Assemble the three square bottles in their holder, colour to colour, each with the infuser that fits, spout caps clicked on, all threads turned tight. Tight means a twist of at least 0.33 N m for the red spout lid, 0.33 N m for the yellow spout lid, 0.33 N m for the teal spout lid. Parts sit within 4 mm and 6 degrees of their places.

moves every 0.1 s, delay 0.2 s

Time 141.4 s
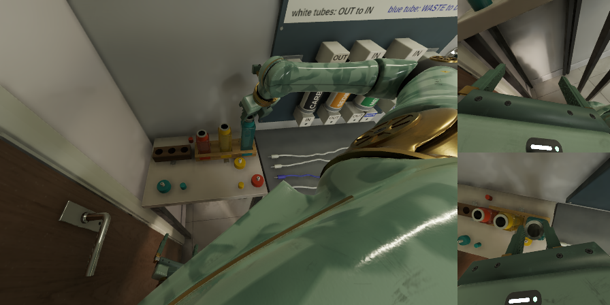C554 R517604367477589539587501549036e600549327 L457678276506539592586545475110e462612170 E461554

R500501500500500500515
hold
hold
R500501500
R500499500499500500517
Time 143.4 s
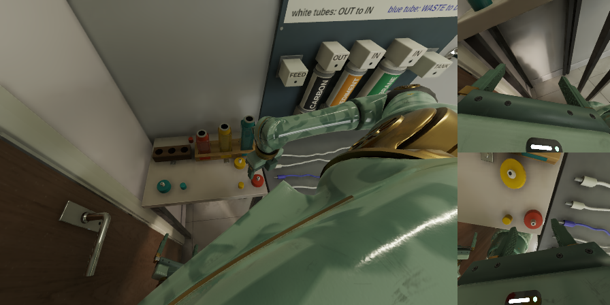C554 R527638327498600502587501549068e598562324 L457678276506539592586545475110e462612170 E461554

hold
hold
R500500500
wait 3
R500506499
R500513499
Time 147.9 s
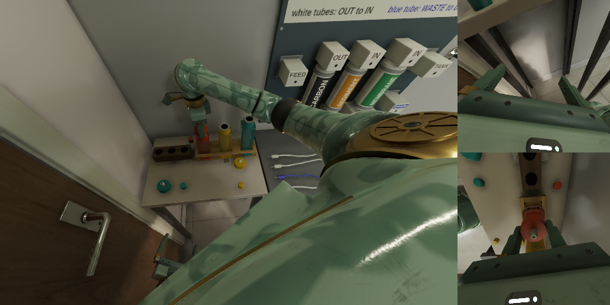C554 R473616361499600501475499597048e541579337 L457678276506539592586545475110e462612170 E461554

R501503500
R501505500
R501505500
R501505500
R500505500
R500506500
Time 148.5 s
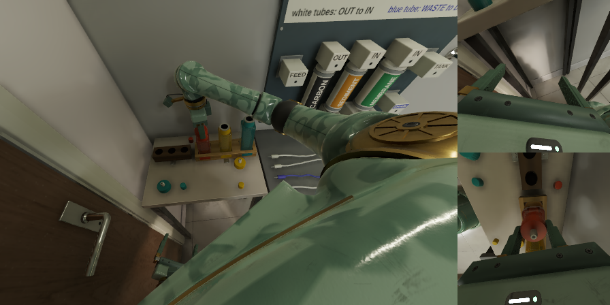C554 R474618361499600501475499597048e541580336 L457678276506539592586545475110e462612170 E461554

R500506500
R500505500
R500505500
R500504500
R500500500
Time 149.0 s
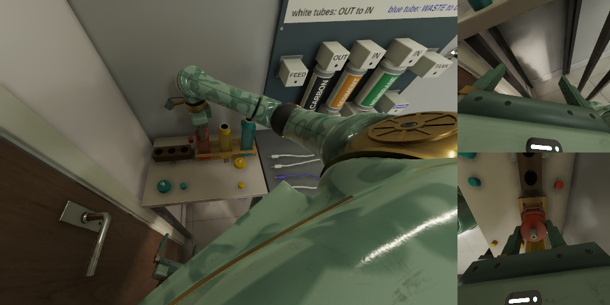C554 R474621361499600501475499597048e541581335 L457678276506539592586545475110e462612170 E461554

R500500500500500500500
hold
hold
hold
hold
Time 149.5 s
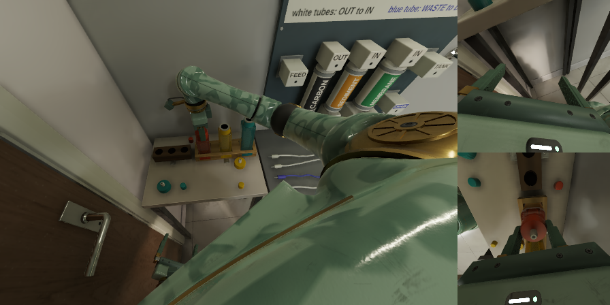C554 R473621361498600501475498597048e541581335 L457678276506539592586545475110e462612170 E461554

R500500500500502500500
R500500499500518500500
R501501499500540500500
R500502499500553501500
R500502500501556500500
R500502500501557500500
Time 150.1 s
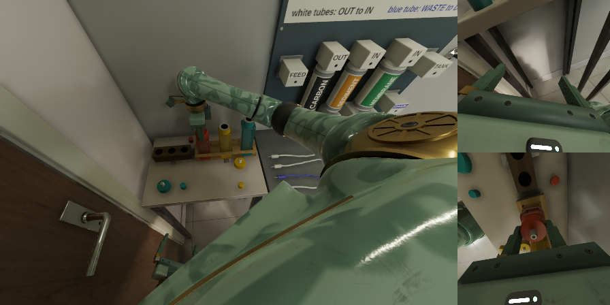C554 R474621361498600501502499600048e542581336 L457678276506539592586545475110e462612170 E461554

R500502500501558501500
R500502500501557501500
R500501500501557500500
R500502500501557500500
R500502500501557501500
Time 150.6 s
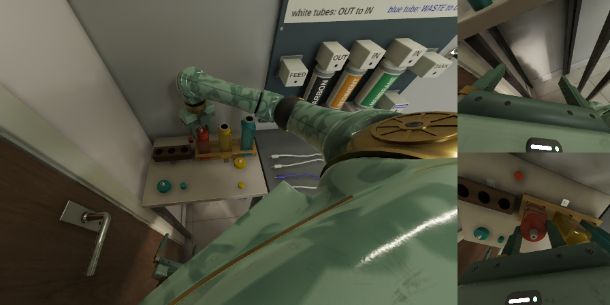C554 R473621361498600501586501551048e543577338 L457678276506539592586545475110e462612170 E461554

R501502500501557500500
R501501500501557500500
R501502501500557500500
R501502501500557500500
R501502500501557500500
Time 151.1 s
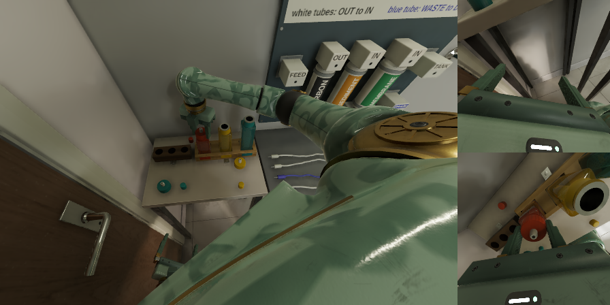C554 R473621361498600501588502453048e544574340 L457678276506539592586545475110e462612170 E461554

R501502500501557500500
R501502500501557500500
R501502501500557500500
R501502501500557500500
R502502500500557499500
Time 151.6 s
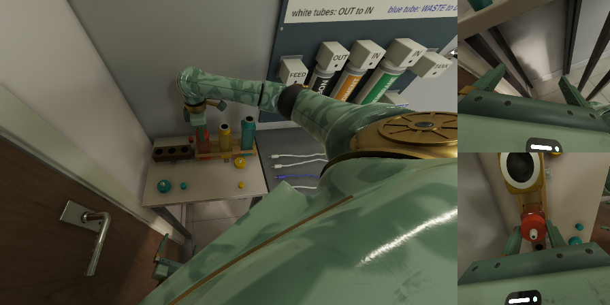C554 R473621361498600501506501400048e545571342 L457678276506539592586545475110e462612170 E461554

R502502500501557499500
R502501500501557499500
R502502500500557499500
R502502500500557499500
R502502500500557499500
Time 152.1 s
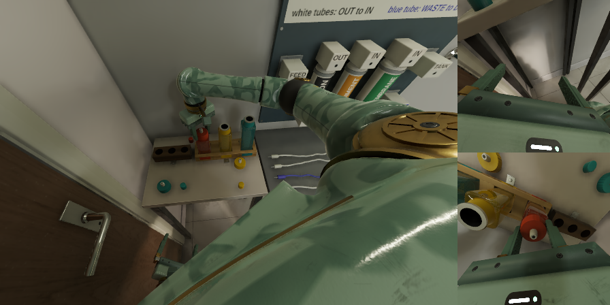C554 R473622361498600501418499443048e545567343 L457678276506539592586545475110e462612170 E461554

R502502499500557499500
R502502499500557499500
R502502499500556499500
R502502499500539499500
R502502499500517499500
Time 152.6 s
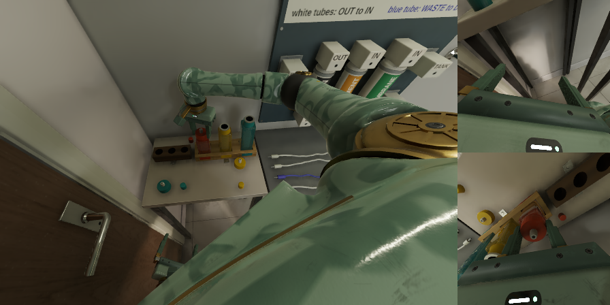C554 R473622361497600502408497540048e546564344 L457678276506539592586545475110e462612170 E461554

hold
hold
R500500500500500500500
hold
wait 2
R500500500500500500514
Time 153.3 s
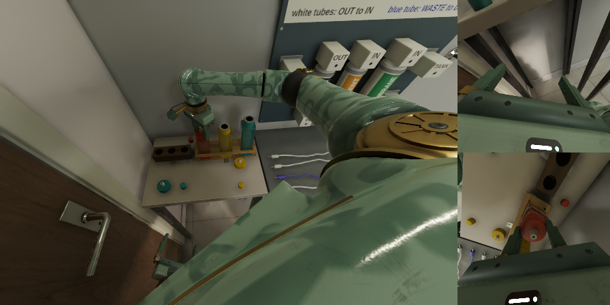C554 R473622361497600502428497570048e546563344 L457678276506539592586545475110e462612170 E461554

hold
hold
R501500499500491499500
R501501499500478498500
R501501500499464499500
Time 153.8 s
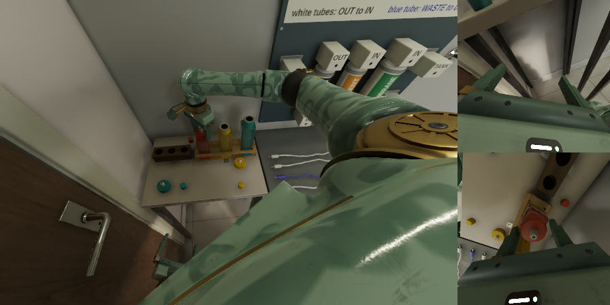C554 R473622361497600502428497569062e546563344 L457678276506539592586545475110e462612170 E461554

R500500500499453500500
R500500500499447500500
R499500500499445499500
R499500500499445499500
R500499499499445500500
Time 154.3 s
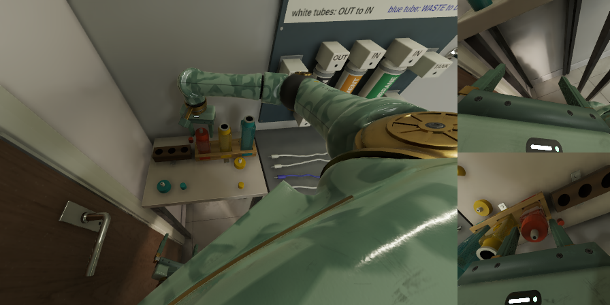C554 R473622361499600501400499501062e545565344 L457678276506539592586545475110e462612170 E461554

R501500499499445501500
R501500500500445500500
R500500500500444500500
R499500500499445500500
R500500500499445500500
